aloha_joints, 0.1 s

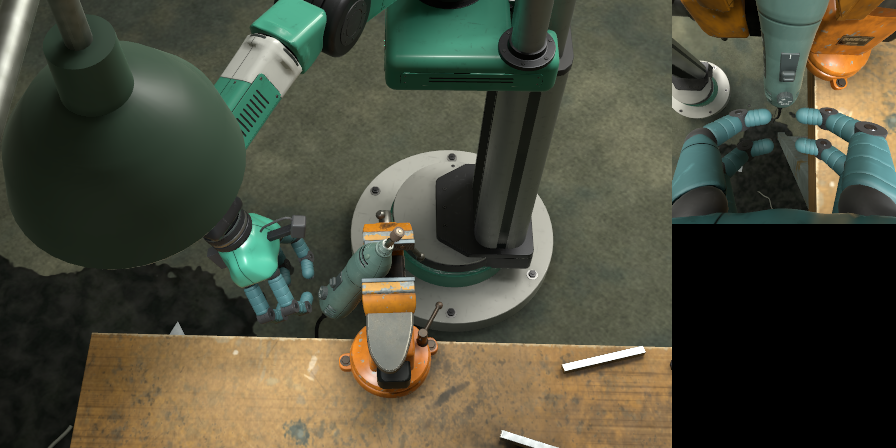R joints -60 62 39 29 90 -37, 268 600 32, -50 10 -86, -3 99 13, 24, tips 18 -20 131, 18 20 131, -18 20 130, -18 -20 130. Torso joints 683. Camera 154 1187 1180, 5 -52 -85, -100 -4 -3
[-1.046, 1.087, 0.676, 0.501, 1.567, -0.641, 0.19, 0.018, -0.020, 0.131, 0.018, 0.020, 0.131, -0.018, 0.020, 0.130, -0.018, -0.020, 0.130, 0.683]

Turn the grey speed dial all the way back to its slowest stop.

[-0.985, 1.108, 0.606, 0.572, 1.643, -0.717, 0.19, 0.018, -0.020, 0.131, 0.018, 0.020, 0.130, -0.018, 0.020, 0.130, -0.018, -0.020, 0.130, 0.683]
